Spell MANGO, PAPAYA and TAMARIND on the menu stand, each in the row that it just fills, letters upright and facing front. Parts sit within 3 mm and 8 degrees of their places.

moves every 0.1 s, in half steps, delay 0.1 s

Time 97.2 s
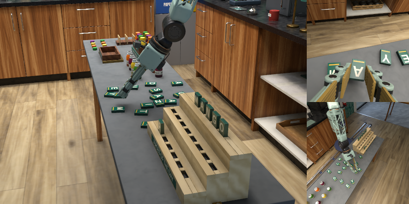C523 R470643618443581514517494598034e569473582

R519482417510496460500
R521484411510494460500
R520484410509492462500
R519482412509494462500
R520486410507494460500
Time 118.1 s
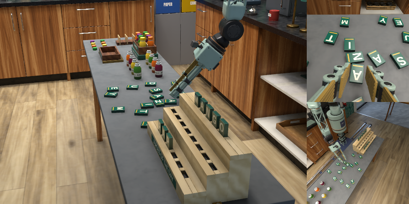C523 R522646624436577501501500600041e593465608

R500516500
R500524500
R499528502
R500526500
R500516500
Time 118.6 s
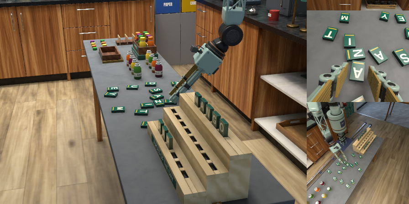C523 R522653624436577501501500600050e590471610

R500508500
R500504500
hold
hold
hold
R500500500500500500460
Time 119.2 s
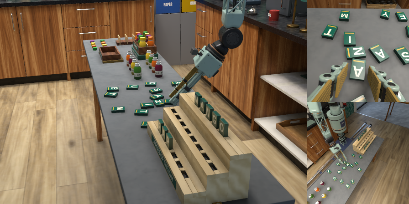C523 R522654624436577501501500600050e590472611

R500500500500500500460
R500500500500500500460
R500500500500500500490
R500500500500500500490
R500500500500500500490
R500498500
R500490500
